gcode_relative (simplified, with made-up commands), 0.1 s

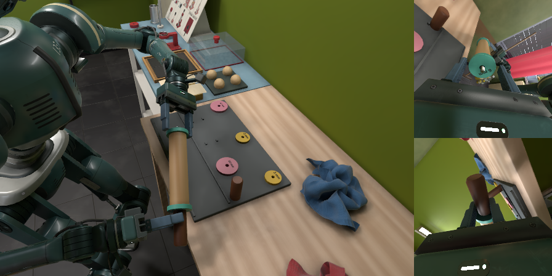R 426 -160 88, 90 43 -9, -25 32 -92, 29. L 388 53 173, 19 -91 -38, -65 -40 65, 70. Base. Camera 530 -461 655, -9 71 -70, 99 13 1

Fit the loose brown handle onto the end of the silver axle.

T1 G91 G1 X0.0 Y0.0 Z0.0 A0.0 B0.0 C0.0 S17.5
T2 G91 G1 X-2.0 Y11.5 Z4.4
